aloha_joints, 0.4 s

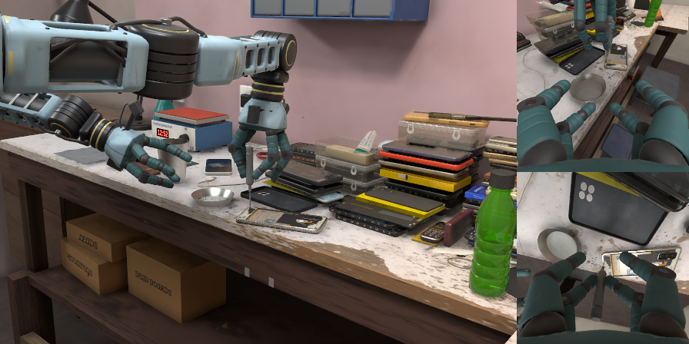R joints 84 14 -79 34 -96 97 -88, 609 -187 787, -14 4 -99, 30 -95 -8, 44, tips 19 -30 131, 19 30 131, -19 9 128, -19 -14 131. L joints 61 37 -86 108 -154 25 -48, 513 -61 778, 52 -74 -42, -82 -57 0, 87, tips 19 52 131, 19 -51 131, -19 -18 131, -19 18 131. Torso joints 541. Camera -100 -897 1070, 68 68 -27, 71 -71 1
[1.060, 0.647, -1.501, 1.884, -2.691, 0.434, -0.836, 0.77, 0.019, 0.052, 0.131, 0.019, -0.051, 0.131, -0.019, -0.018, 0.131, -0.019, 0.018, 0.131, 1.475, 0.239, -1.387, 0.592, -1.669, 1.696, -1.527, 0.39, 0.019, -0.030, 0.131, 0.019, 0.030, 0.131, -0.019, 0.009, 0.128, -0.019, -0.014, 0.131, 0.541]

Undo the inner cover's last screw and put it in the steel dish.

[1.062, 0.647, -1.502, 1.882, -2.689, 0.433, -0.837, 0.77, 0.019, 0.051, 0.131, 0.019, -0.051, 0.131, -0.019, -0.018, 0.130, -0.019, 0.018, 0.130, 1.481, 0.207, -1.428, 0.606, -1.691, 1.706, -1.939, 0.39, 0.019, -0.030, 0.131, 0.019, 0.030, 0.131, -0.019, -0.005, 0.122, -0.019, 0.004, 0.123, 0.541]
